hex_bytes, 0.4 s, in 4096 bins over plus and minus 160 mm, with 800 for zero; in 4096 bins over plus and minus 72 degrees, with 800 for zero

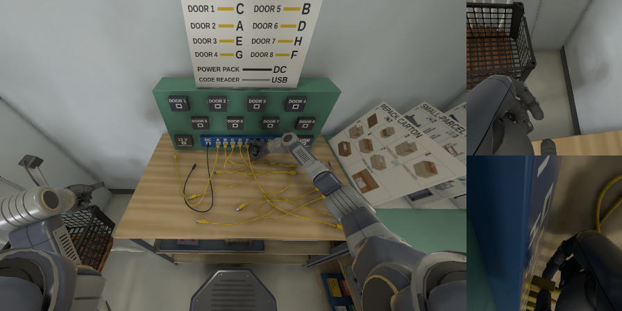R 68 565 582, -89 1 46, 0 100 -2, 5, tips 16 33 106, 18 60 109, 7 46 62, -10 43 56, -22 42 51. L -468 472 279, 23 66 71, 91 -41 9, 14, tips 17 -26 107, 17 -67 108, 6 -44 74, -10 -40 66, -21 -39 60. Base. Head 0 48. Camera 646, 0 74 67, 100 0 0

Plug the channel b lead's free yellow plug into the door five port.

7FA8057FD800800800D6C80B7BE8117F28607F57FF7EA8638027E78348077E28428017FC801800800800DA3800800800800800800800800800800800800800800800804801801800800
